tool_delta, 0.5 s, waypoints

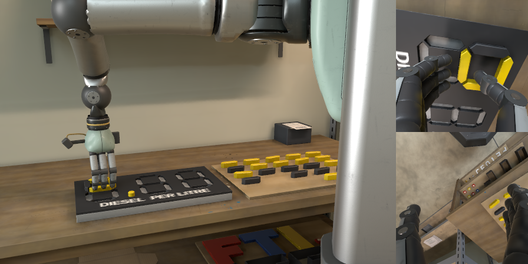R 586 148 952, 0 100 0, -96 0 29, 126, tips 0 -75 145, 23 74 147, 0 74 147, -23 74 147. L -269 366 999, 0 100 -1, -38 1 92, 35, tips 0 28 145, 23 -24 146, 0 -25 146, -23 -25 146. Base. Camera 425, 0 23 97, 100 1 0

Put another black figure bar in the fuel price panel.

R500499500 L319467480500500505506t500503500i500496500m500497500r500497500 B500500500
